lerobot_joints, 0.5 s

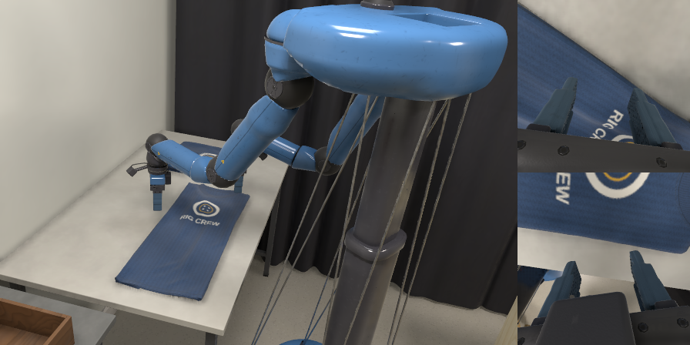R joints -27 15 88 0 -103 -30, 482 -15 150, 0 -1 -100, 84 -55 1, 60. L joints 5 26 64 0 -91 -125, 589 260 110, 0 0 -100, 86 -50 0, 60. Torso joints 812. Base. Camera -592 962 945, 63 -63 -45, -67 -74 10
{"right_j1.pos": -26.7, "right_j2.pos": 15.4, "right_j3.pos": 88.0, "right_j4.pos": -0.5, "right_j5.pos": -103.5, "right_j6.pos": -30.2, "right_grip.pos": 64, "left_j1.pos": 4.9, "left_j2.pos": 26.3, "left_j3.pos": 64.4, "left_j4.pos": -0.2, "left_j5.pos": -90.8, "left_j6.pos": -125.0, "left_grip.pos": 64, "t1.pos": 811.6, "forward.pos": 0.0, "left.pos": 0.0, "turn_left.pos": 0.0}

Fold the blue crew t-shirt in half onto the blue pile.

{"right_j1.pos": -37.2, "right_j2.pos": 15.2, "right_j3.pos": 81.2, "right_j4.pos": -0.3, "right_j5.pos": -96.5, "right_j6.pos": -6.4, "right_grip.pos": 64, "left_j1.pos": 3.7, "left_j2.pos": 26.3, "left_j3.pos": 58.1, "left_j4.pos": -0.3, "left_j5.pos": -84.5, "left_j6.pos": -136.0, "left_grip.pos": 64, "t1.pos": 811.6, "forward.pos": 0.0, "left.pos": 0.0, "turn_left.pos": 0.0}
